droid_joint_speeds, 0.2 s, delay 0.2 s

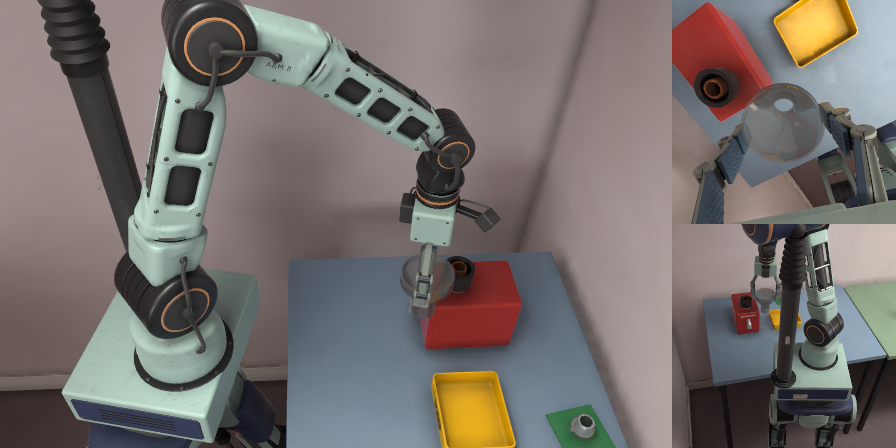R joints -50 14 -23 117 7 50 26, 381 203 253, 1 1 -100, -4 -100 -1, 89. Torso joints 412. Base. Camera 358 -506 1049, -13 70 -70, 98 18 0

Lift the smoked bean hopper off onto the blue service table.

[0.36, 0.43, 0.21, 0.48, 0.40, -0.87, -0.54, 0.43, 0.000, 0.000, 0.000, 0.00]
